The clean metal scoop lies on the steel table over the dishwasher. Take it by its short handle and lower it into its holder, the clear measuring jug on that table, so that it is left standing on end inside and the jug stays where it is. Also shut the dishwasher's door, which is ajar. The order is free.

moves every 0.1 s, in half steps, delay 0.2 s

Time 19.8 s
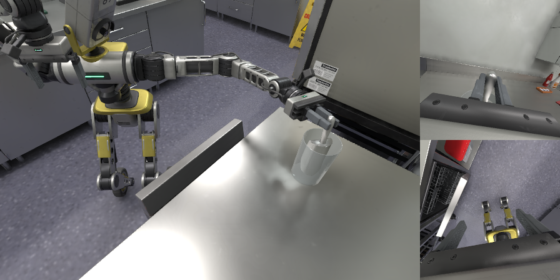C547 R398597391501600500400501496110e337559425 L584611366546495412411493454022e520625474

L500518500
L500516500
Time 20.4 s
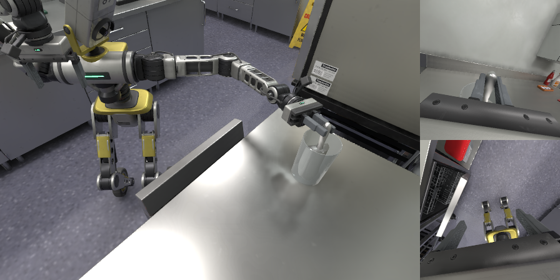C547 R398597391501600500400501496110e337559425 L584615366546495412412493454022e520625475

hold
hold
hold
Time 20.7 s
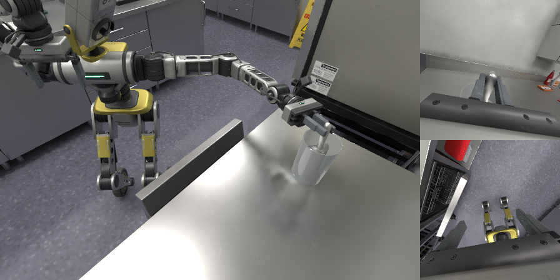C547 R398597391501600500400501496110e337559425 L584615366546495412412493454039e520625475

L497498503500500500524
L489494520
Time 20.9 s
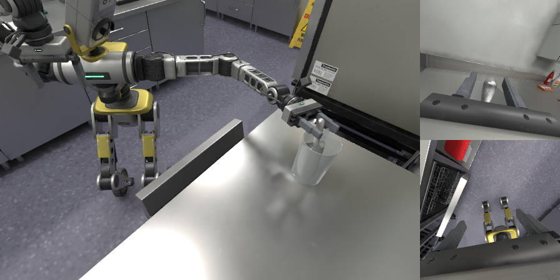C547 R398597391501600500400501496110e337559425 L584615366546495412412493454057e520625475

Re498500501 L478492544e492514547
L466486567e484526570
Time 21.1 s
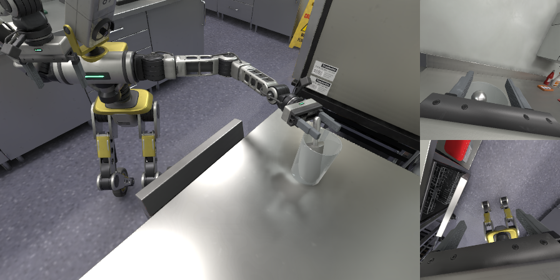C547 R398597391501600500400501496110e337559425 L583615366546495411411493454081e520626477

L456484580e475534583
L453482583
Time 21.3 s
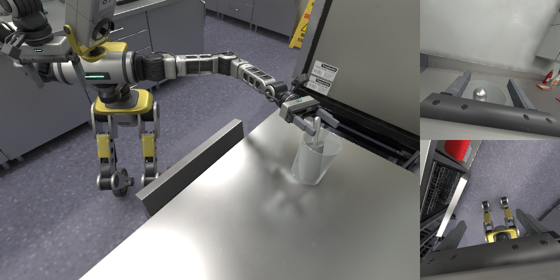C547 R398597391501600500400501496110e337559425 L580614374546495411411493454081e518628484

L454484581
L462486569
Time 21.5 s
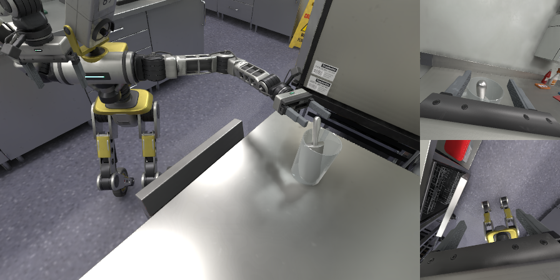C547 R398597391501600500400501496110e336558425 L575612383547495412412493454081e515632493

L470488556
L478492540
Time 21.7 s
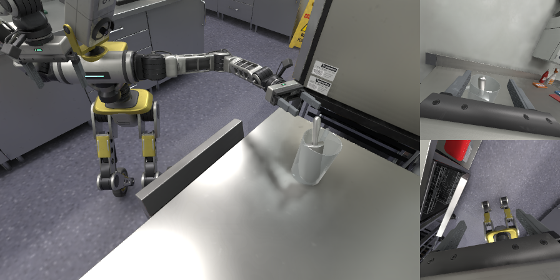C547 R398597391501600500400501496110e336558425 L572611389547495412412493453081e512633500

L485494526
L492498512
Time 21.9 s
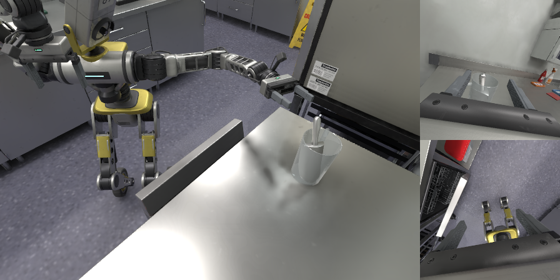C547 R398597391501600500400501496110e336558425 L569610395547495412412493454081e509633505

hold
hold
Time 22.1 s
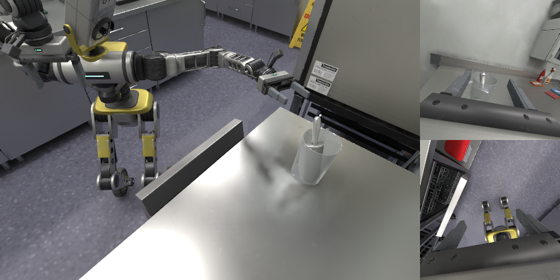C547 R398597391501600500400501496110e336558425 L567609397547495412412493454081e508633506

hold
hold
